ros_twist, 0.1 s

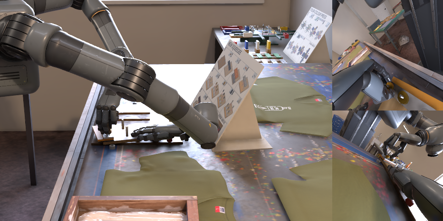R 480 -103 -23, -18 27 -95, -54 78 32, 28, tips 58 103 74, 33 143 96, 6 153 101, -22 144 97. L 338 -29 58, 0 0 -100, 59 80 0, 18, tips 17 -29 124, 25 -64 125, 6 -64 125, -13 -40 67. Base. Camera -84 -1615 657, 35 88 -32, 93 -37 0

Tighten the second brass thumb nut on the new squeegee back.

right_twist: {linear: {x: 0.000, y: 0.000, z: 0.000}, angular: {x: 0.00, y: 0.00, z: 0.00}}
right_gripper: {position: 0.027}
right_thumb: {thumb_x: 0.000, thumb_y: 0.000, thumb_z: 0.000}
right_index: {index_x: 0.000, index_y: 0.000, index_z: 0.000}
right_middle: {middle_x: 0.000, middle_y: 0.000, middle_z: 0.000}
right_ring: {ring_x: 0.000, ring_y: 0.000, ring_z: 0.000}
left_twist: {linear: {x: 0.003, y: 0.000, z: -0.007}, angular: {x: 0.00, y: 0.02, z: -0.08}}
left_gripper: {position: 0.003}
left_thumb: {thumb_x: 0.010, thumb_y: -0.007, thumb_z: -0.008}
left_index: {index_x: -0.001, index_y: -0.016, index_z: -0.010}
left_middle: {middle_x: 0.000, middle_y: -0.021, middle_z: -0.008}
left_ring: {ring_x: 0.000, ring_y: 0.000, ring_z: 0.000}
cmd_vel: {linear: {x: 0.000, y: 0.000}, angular: {z: 0.00}}
